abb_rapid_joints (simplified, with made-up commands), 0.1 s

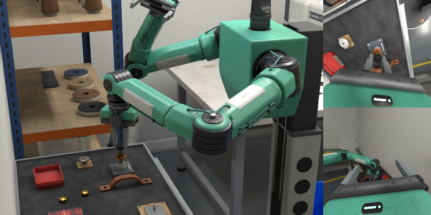R joints 70 20 -20 135 -116 82 10, 449 -31 476, 53 84 -11, 81 -46 36, 110. L joints 80 40 -75 101 -96 99 -58, 592 186 100, 0 -1 -100, -88 47 0, 24. Torso joints 702. Camera 791 1690 817, -20 -91 -37, -98 22 -1
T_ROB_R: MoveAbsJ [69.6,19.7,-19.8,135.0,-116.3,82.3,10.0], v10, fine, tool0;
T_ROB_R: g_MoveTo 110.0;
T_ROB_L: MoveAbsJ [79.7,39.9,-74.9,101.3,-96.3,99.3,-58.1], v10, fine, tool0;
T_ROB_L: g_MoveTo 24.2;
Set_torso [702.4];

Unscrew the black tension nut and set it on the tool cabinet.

T_ROB_R: MoveAbsJ [69.7,19.7,-19.9,135.1,-116.3,82.3,10.1], v10, fine, tool0;
T_ROB_L: MoveAbsJ [78.9,39.7,-73.7,100.9,-96.3,100.2,-29.9], v50, fine, tool0;
T_ROB_L: g_MoveTo 13.1;
